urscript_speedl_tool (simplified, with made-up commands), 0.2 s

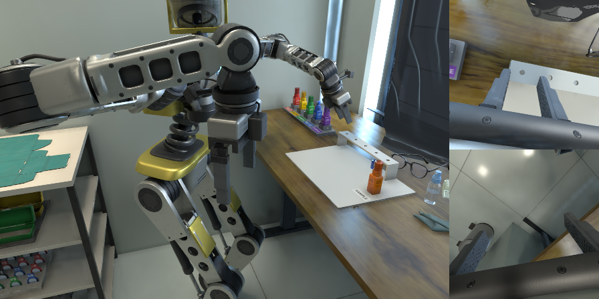R 12 282 471, 0 100 0, 38 0 92, 110. L 425 436 1129, 47 87 12, 24 1 -97, 40. Base. Camera 569, -2 44 90, 100 3 0

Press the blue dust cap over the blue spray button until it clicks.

right: speedl(in_tool([0.000, 0.000, 0.000, 0.00, 0.00, 0.00]), a=5)
right: rq_move(0)
left: speedl(in_tool([-0.058, 0.262, 0.000, -0.01, 0.79, 0.00]), a=5)
left: rq_move(163)
set_base([0.000, 0.000, 0.00])
